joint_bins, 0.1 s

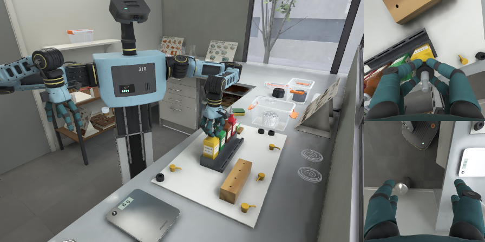R joints 101 93 -72 142 113 -108 18, 280 -300 303, 0 0 -100, 83 56 0, 112, tips 19 -66 131, 19 66 131, -19 66 131, -19 -66 131. L joints 64 75 -65 129 -95 94 -29, 373 271 177, 0 0 -100, 15 -99 0, 6, tips 20 11 128, 19 -11 128, -19 -13 129, -19 15 130. Torso joints 821. Base. Camera 1114 -191 667, -82 35 -45, 39 92 0

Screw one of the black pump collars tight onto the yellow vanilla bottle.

128 128 128 128 128 128 128 255 128 128 128 128 128 128 128 128 128 128 128 128 127 129 128 129 127 126 110 0 128 128 128 128 128 128 128 128 128 128 128 128 128 128 128 128
